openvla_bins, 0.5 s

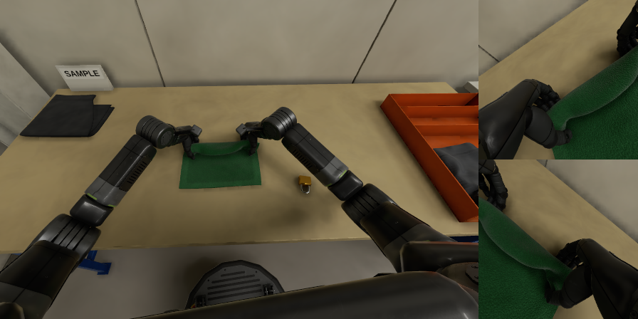R 31 -50 734, -17 64 75, -31 -76 57, 54, tips 15 13 124, 21 84 126, 4 81 125, -12 81 121, -27 83 109. L -167 -37 724, 17 61 78, -4 79 -61, 48, tips 15 -14 124, 21 -75 125, 4 -77 125, -13 -77 122, -26 -83 111. Base. Head -8 52. Camera 586, 0 -59 -81

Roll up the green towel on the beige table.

128 128 128 128 128 128 106 128 132 128 128 122 128 128 122 128 128 122 128 128 122 128 128 128 128 128 128 128 87 128 123 128 129 134 128 128 134 128 128 134 128 128 126 128 128 128 128 128 128
